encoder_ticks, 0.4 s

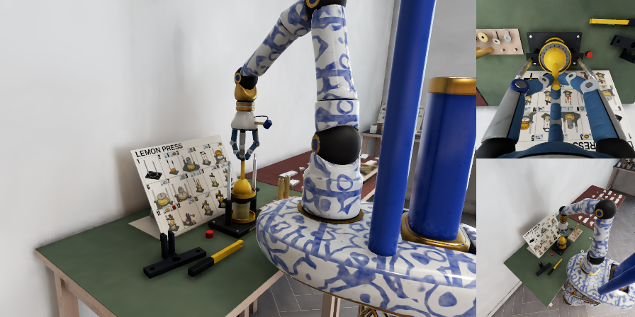R joints 57 10 29 121 -5 51 -71, 369 -176 243, 0 2 -100, 70 71 2, 8, tips 0 -11 146, 10 6 146, -11 6 146. Torso joints 586. Base. Camera -20 778 493, 38 -89 -24, -92 -40 2
2693,2158,2373,3427,1996,2627,1243,8,0,-11,146,10,6,146,-11,6,146,586,0,0,2048

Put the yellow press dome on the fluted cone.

2695,2147,2373,3422,2003,2641,1237,11,0,-12,146,12,7,147,-12,7,146,586,0,0,2048
